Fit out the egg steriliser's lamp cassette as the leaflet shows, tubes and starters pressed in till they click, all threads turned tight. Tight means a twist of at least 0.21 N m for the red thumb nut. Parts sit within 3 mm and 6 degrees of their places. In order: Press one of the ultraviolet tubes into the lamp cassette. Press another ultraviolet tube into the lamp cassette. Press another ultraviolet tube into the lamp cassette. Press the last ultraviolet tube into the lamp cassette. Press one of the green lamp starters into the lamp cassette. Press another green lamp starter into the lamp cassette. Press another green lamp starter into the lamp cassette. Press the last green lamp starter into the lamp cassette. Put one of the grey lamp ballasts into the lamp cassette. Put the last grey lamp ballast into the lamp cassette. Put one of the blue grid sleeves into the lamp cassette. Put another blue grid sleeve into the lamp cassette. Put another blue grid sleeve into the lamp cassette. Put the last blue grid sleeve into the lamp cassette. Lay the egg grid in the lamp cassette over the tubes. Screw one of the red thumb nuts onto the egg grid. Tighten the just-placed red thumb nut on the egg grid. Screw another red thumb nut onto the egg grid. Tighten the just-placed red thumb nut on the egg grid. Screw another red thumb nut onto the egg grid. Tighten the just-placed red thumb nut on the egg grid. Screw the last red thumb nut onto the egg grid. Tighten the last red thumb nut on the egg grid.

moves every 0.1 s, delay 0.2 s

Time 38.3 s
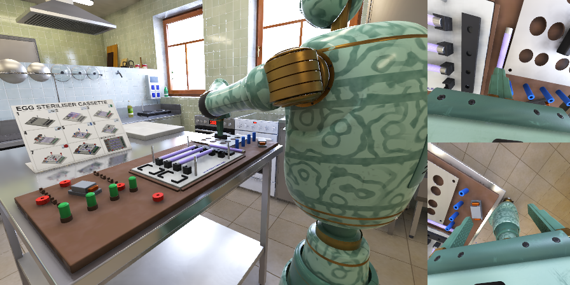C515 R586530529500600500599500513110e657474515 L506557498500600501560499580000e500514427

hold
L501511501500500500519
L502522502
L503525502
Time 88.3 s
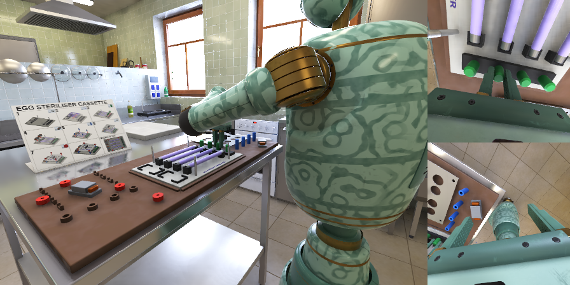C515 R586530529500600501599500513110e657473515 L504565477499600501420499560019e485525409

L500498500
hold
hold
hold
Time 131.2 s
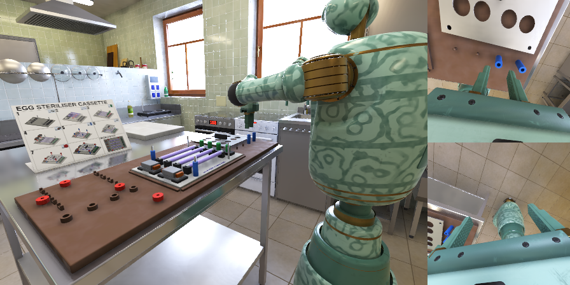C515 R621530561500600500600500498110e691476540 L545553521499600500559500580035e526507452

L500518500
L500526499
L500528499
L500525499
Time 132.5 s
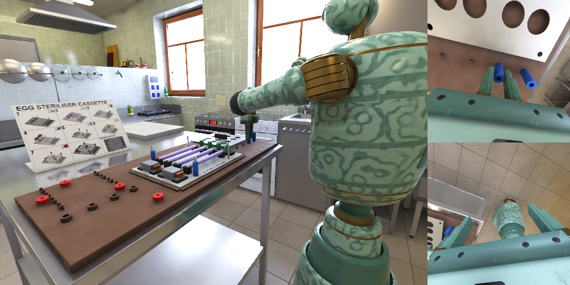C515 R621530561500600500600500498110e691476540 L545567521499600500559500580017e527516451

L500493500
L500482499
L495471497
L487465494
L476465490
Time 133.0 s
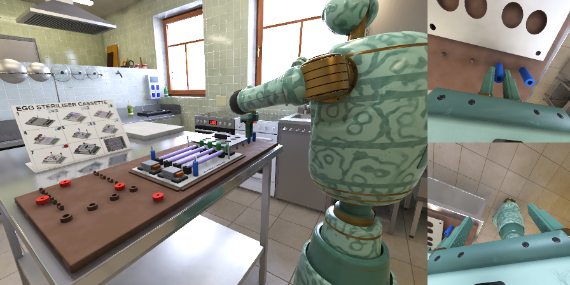C515 R621530561500600500600500498110e691476540 L545564521499600500559500580017e527514451

L464469486
L454475482
L447481479
L444486478
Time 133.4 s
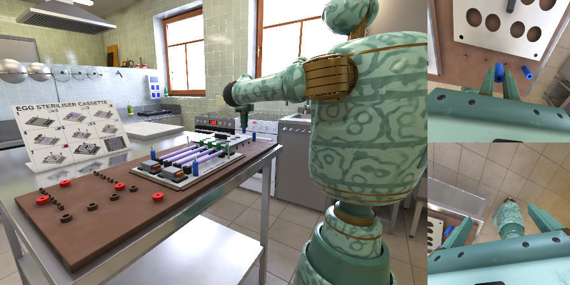C515 R621530561500600500600500498110e691476540 L536550517499600501559500580017e519506447

L443490478
L443493477
L443495477
L443497477
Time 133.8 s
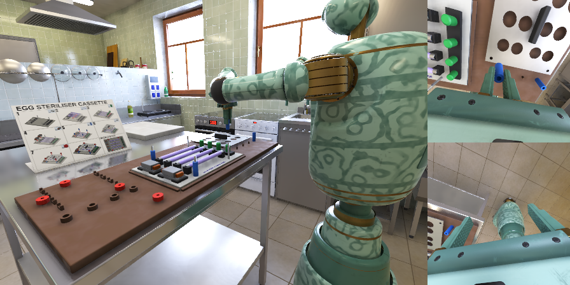C515 R621530561500600500600500498110e691476540 L513544508500600501560500580017e509503437

L443499478
L444500478
L446501479
L454502481
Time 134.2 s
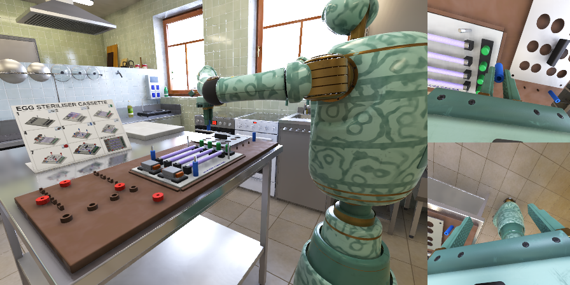C515 R621530561500600500600500498110e691476540 L487543496500600501560500580017e502503426

L465502486
L479501492
L492500497
hold
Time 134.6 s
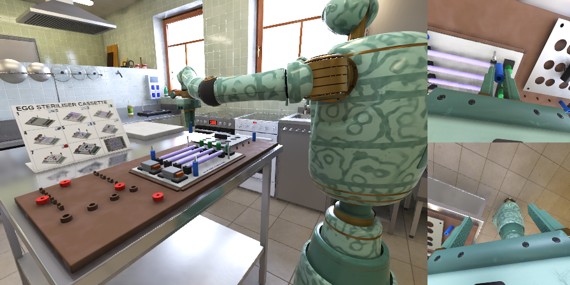C515 R621530561500600500600500498110e691476540 L471544488500600501559500580017e501503424

hold
hold
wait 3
L501504499
L500509499
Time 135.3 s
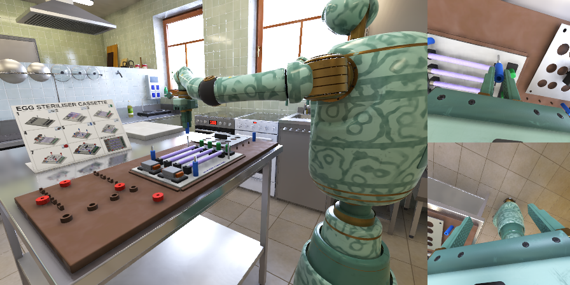C515 R621530561500600500600500498110e691476540 L469544488499600501559500580017e501503424

L500511499
L500509500
L500505500
L501502500
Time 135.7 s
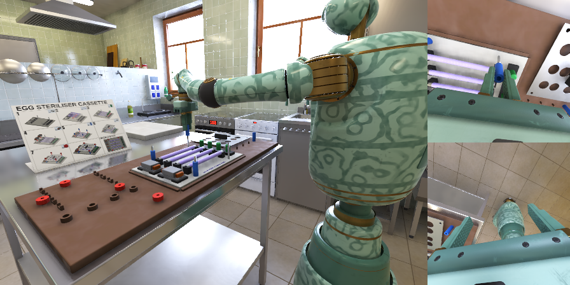C515 R621530561500600500600500498110e691476540 L469547488500600500559500580017e501505424

hold
hold
L501502500499500501500
L502505501497500503500
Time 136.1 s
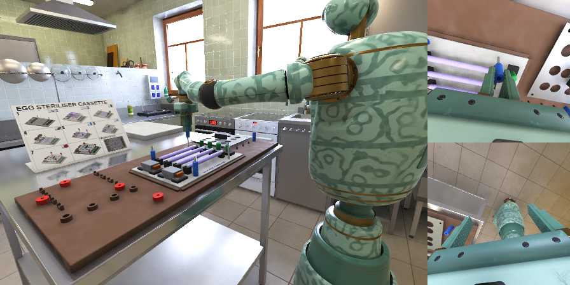C515 R621530561500600500600500498110e691476540 L469548488499600501559500580017e501506424

L502507501
L501507501
L501508501
L501509500
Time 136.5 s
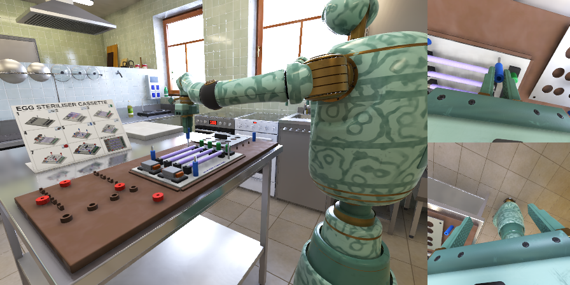C515 R621530561500600500600500498110e691476540 L469550488496600497559504580017e502506425

L500514500502500498500
L500519499503500497500
L500522499503500498500
L500521500
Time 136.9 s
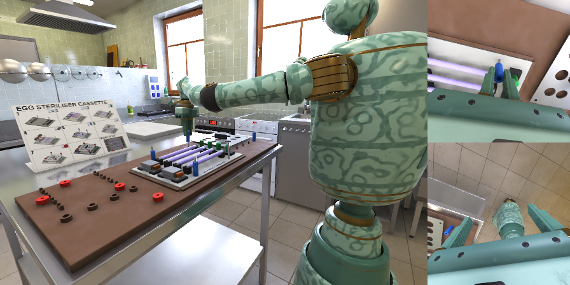C515 R621530561500600500600500498110e691476540 L469554488497600498559503580017e502509424

L500517500
L500511500
hold
hold
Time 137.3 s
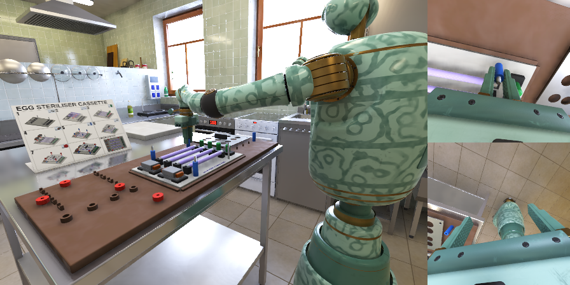C515 R621530561500600500600500498110e691476540 L469563488499600501559500580017e502513423

R499508505500500500460 L500500500500500500518
R497517511500500500460 L500499500
R496526518500500500460 L500498500
R495532522501500500465e489515509 L500494500
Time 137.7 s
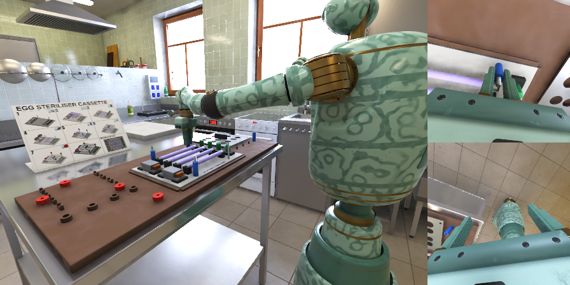C515 R621531562500600500600500498101e691476540 L469564488499600501559500580025e502514424

R495536522 L500484499
R496536520 L500472498
R497529515 L501463494
R498521509 L502460487
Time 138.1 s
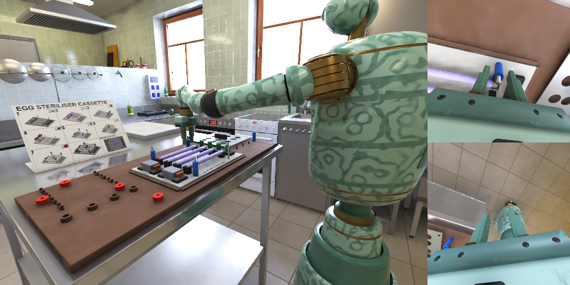C515 R619544570500600500600500498036e686481543 L469561488499600501559500580035e502513423

R499510504 L503467471
L505477454
R500499499 L506489442
L507497440
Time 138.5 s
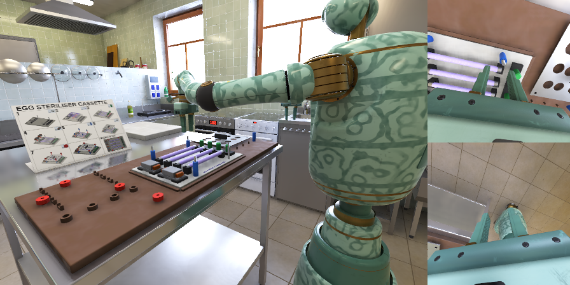C515 R618554575500600500600500498036e682484545 L470547482499600501559500580035e498507417

L506502451
L505503466
L503503482499500498500
L501501493
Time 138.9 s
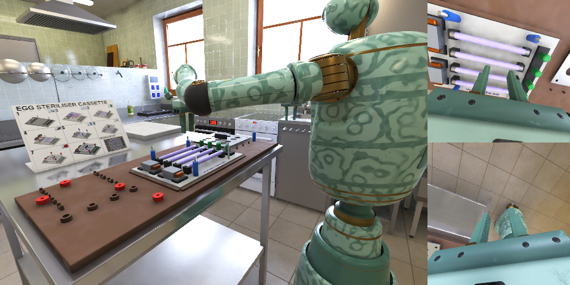C515 R618553574500600501600500498036e683484545 L473544460498600501559500580035e493507393

hold
L501500499
hold
hold
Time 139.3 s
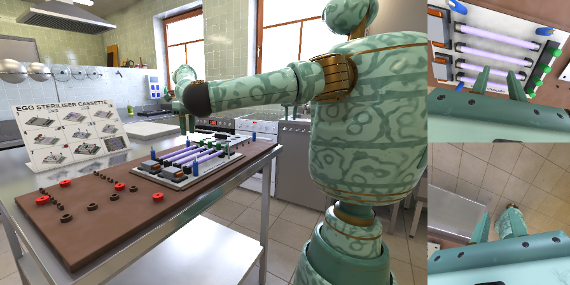C515 R618553575500600501600500498036e683484545 L474545456499600501560500580035e493507388

hold
B500503501
B500511505
B501523511
B501535517
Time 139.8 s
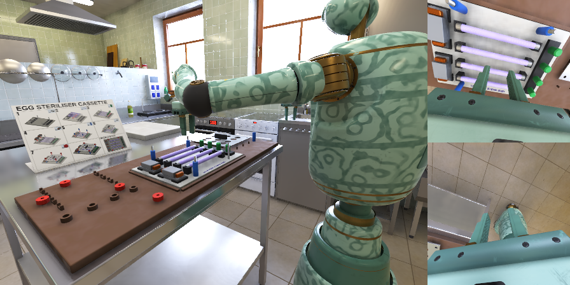C515 R617554575500600500600500498036e682484545 L474545455500600500559500580035e493507388

B501545522
B501553525
B501557527
B501558527
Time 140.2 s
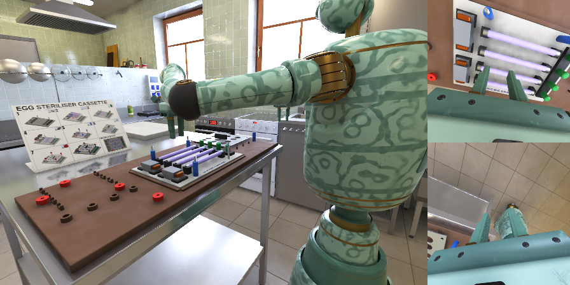C515 R601554565500600500600500503036e667484538 L463545440500600500556500583035e484507373

B501555526
B501550524
B500542520
B500532516
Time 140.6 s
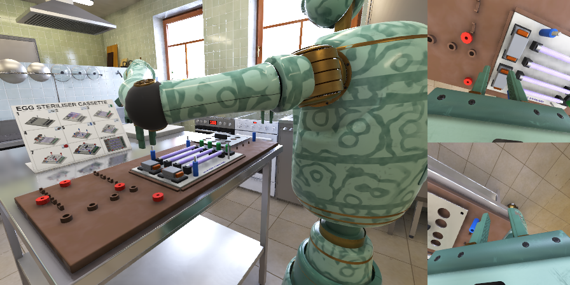C515 R572553547500600501599500510036e640484525 L444545411500600501549500587035e471507346

B501521510
hold
hold
hold
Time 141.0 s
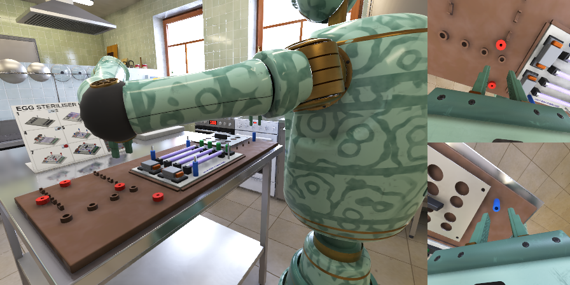C515 R555553534500600501599500515036e625484516 L434545392500600501545499589035e464507329

hold
hold
hold
hold
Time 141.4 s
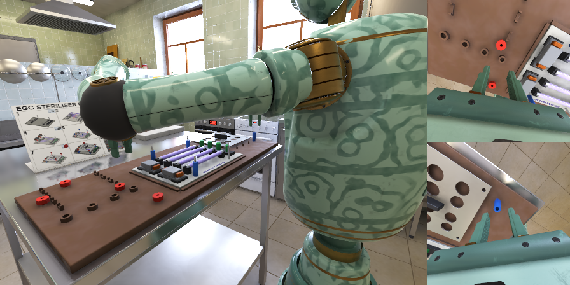C515 R555553535500600500599500515036e624484516 L434545393500600500545500589035e464507329

hold
hold
R500501499
R500508499
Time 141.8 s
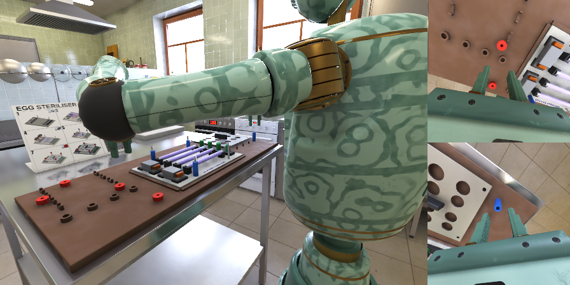C515 R555553534500600501599500515036e624484516 L434545393500600500545500589035e464507329

R499516499
R499524499
R500528499
R501525500
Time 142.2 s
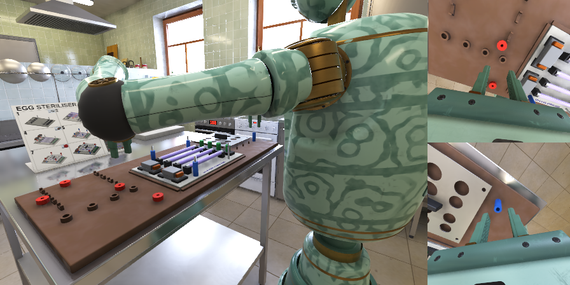C515 R555557534500600501599500515036e624486516 L434545393500600500545500589035e464507329

R500519500
R500510499
hold
hold
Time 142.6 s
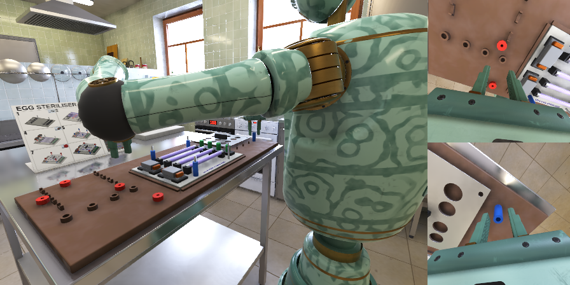C515 R555568534500600500599500515036e622490517 L434545393500600500545500589035e464507329

hold
hold
R500499500500500500463
hold
hold
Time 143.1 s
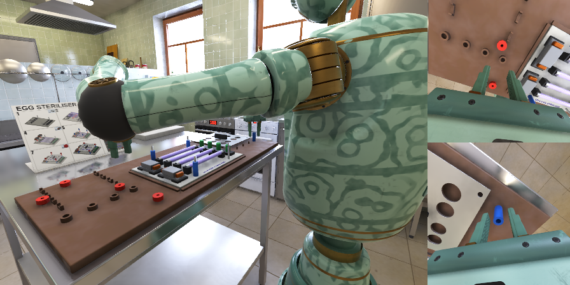C515 R555568534500600501599500515034e622490517 L434545393500600500545500589035e464507329

hold
R501498499
R500487499
R499474497
R495466489
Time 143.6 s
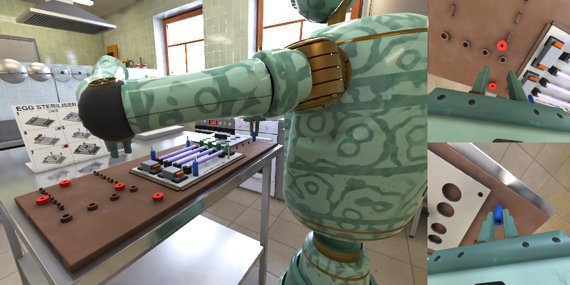C515 R555568534500600501599500515017e622490517 L434545393500600500545500589035e464507329

R490465480
R482468468
R476472457
R472479449
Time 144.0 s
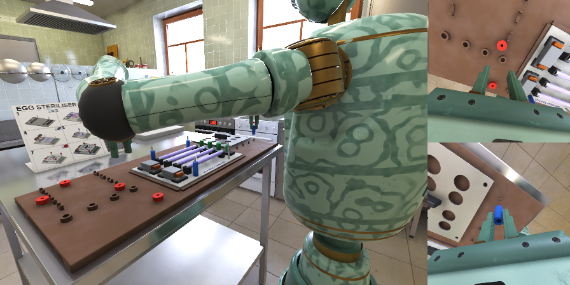C515 R553555530500600501599500515017e623485516 L434545393500600500545500589035e464507329

R471484446e469486499
R470489444
R469492443
R469496443
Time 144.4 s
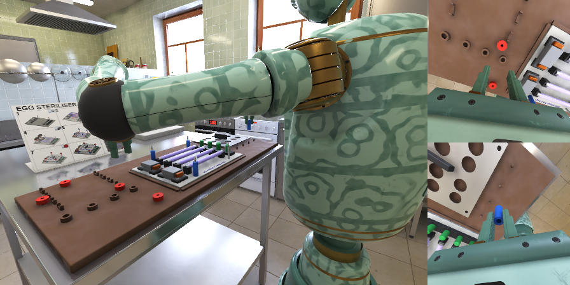C515 R542546510500600501599500515017e614480516 L434545393500600500545500589035e464507329

R468497443
R468498443
R468500443
R469501444
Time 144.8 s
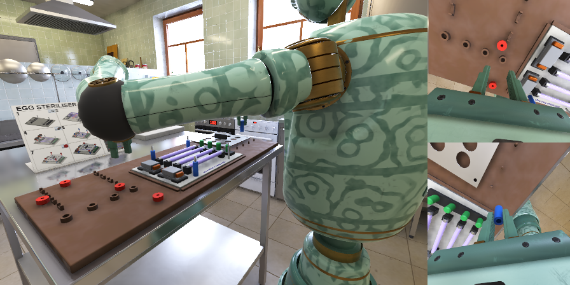C515 R530544486500600501599500515017e596476513 L434545393500600500545500589035e464507329

R471502448
R477502458
R483502470
R491501484
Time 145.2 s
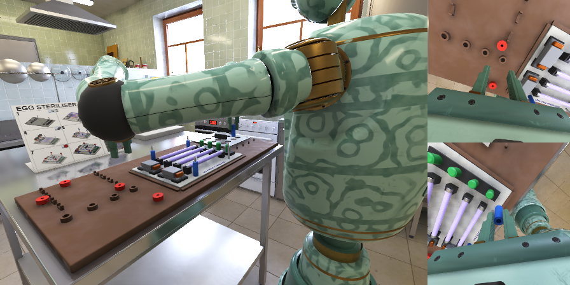C515 R519544462500600500599500515017e576476505 L434545393500600500545500589035e464507329

R497501495500500500500
hold
hold
R500504499
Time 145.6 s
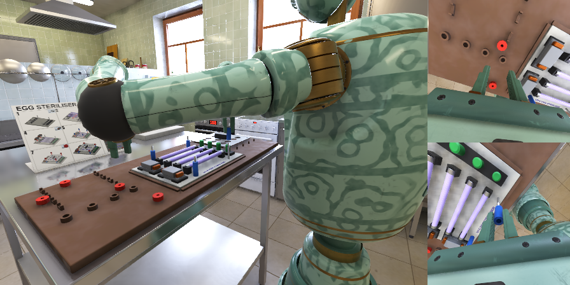C515 R514544454500600500599500515017e569476501 L434545393500600500545500589035e464507329

R500509499
R500511499
R500509500500500501500
R501505500
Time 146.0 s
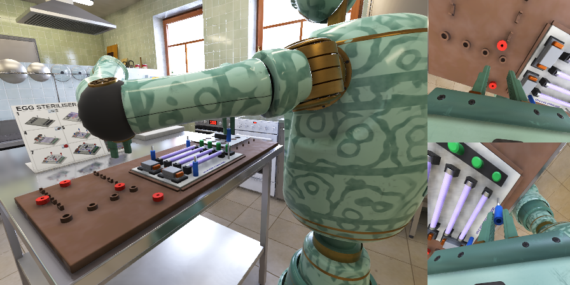C515 R514547454500600500599500515017e568478501 L434545393500600500545500589035e464507329

R501502500
hold
hold
R499502500500500498500
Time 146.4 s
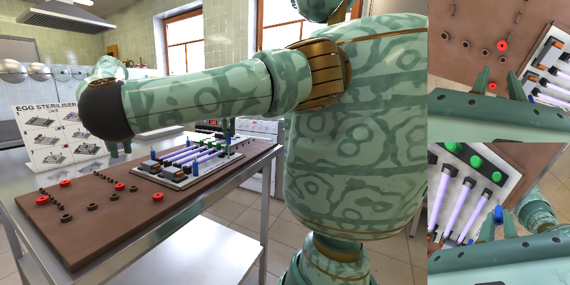C515 R514549454499600500599500515017e568479501 L434545393500600500545500589035e464507329

R498505499500500496500
R498507499500500496500
R499507499
R500507500
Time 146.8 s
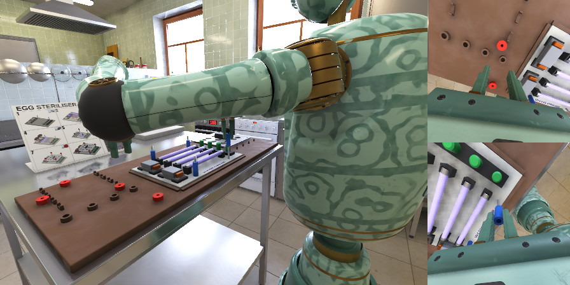C515 R514551454503600500599497515017e567480500 L434545393500600500545500589035e464507329

R500508500
R501514499500500503500
R502519499500500505500
R501522500
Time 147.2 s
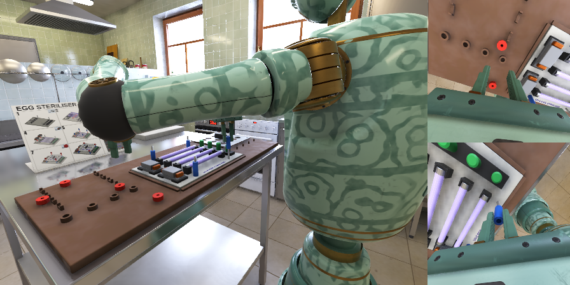C515 R514554454504600500599496515017e565481499 L434545393500600500545500589035e464507329

R501522500
R500517500
R501510500
R501504500
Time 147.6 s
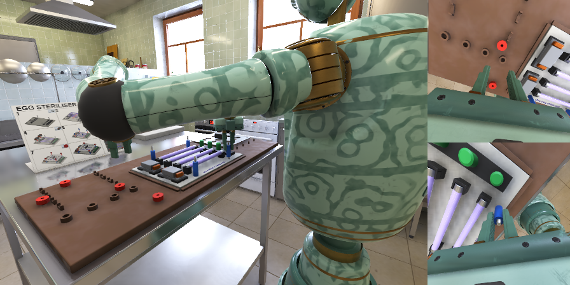C515 R514563454500600500599500515017e566487501 L434545393500600500545500589035e464507329

hold
hold
R501500500500500500518 L495500492
L490499484
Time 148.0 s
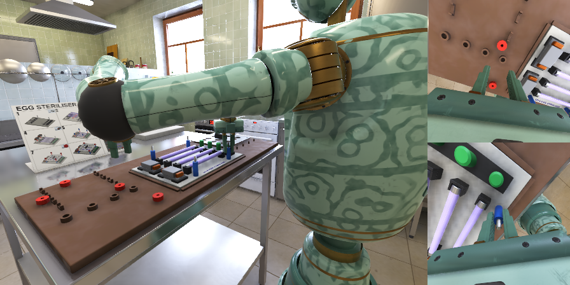C515 R514565454500600500599500515017e566488501 L434545393500600500545500589035e464507329

R500498499 L484499476
R500494499 L482499473
R500484499 L484499476
R501475501 L488499482
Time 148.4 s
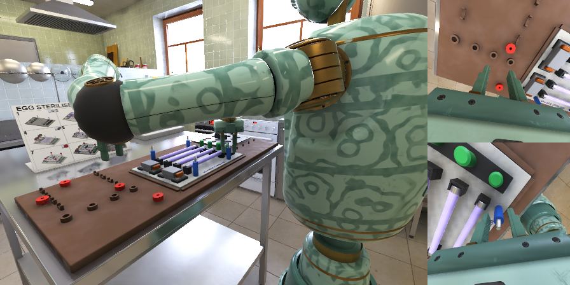C515 R514565454500600500599500515035e566488501 L429545385500600500545500589035e465507326

R501468504500504500500 L494499490
R501468510500509500500
R501475524500519500500
R500483538500528500500
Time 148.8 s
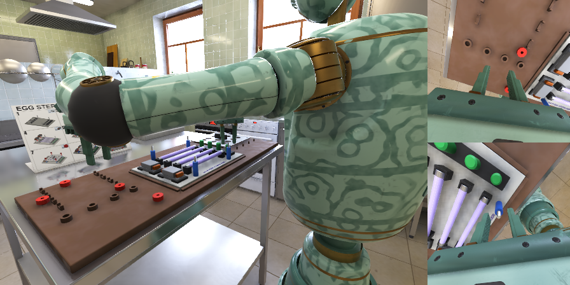C515 R514554455499600500599501512035e567483501 L425544379500600501545500589035e466507322

R500490547499535500500
R501495549500538500500
R501499548500539500500
R500500546500539500500
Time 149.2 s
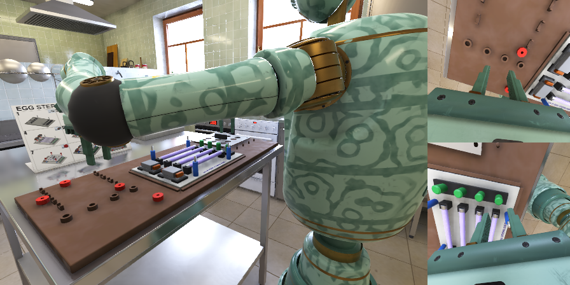C515 R513548471499600499595500470035e575480506 L425545379500600500545500589035e466507321

R500501545500539499500
R500501544501539500500
R501502543501538500500
R501503543501539500500
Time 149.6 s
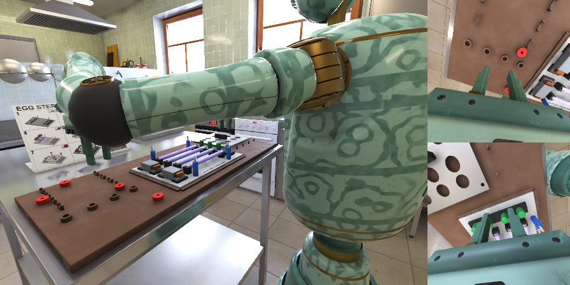C515 R513548491500600499564499424035e582482510 L425544379500600500545500589035e466507321

R500504544500539500500
R500504545500539500500
R501505546501538500500
R500505547501538500500
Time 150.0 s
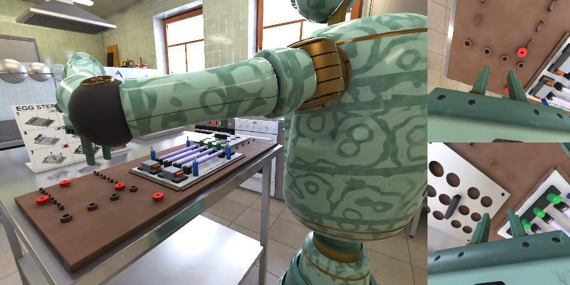C515 R512549509500600499513499401035e584485511 L425544379500600500545500589035e466507321

R500506548501538500500
R500508548501535500500
R500507540501527500500
R500505529501519501500
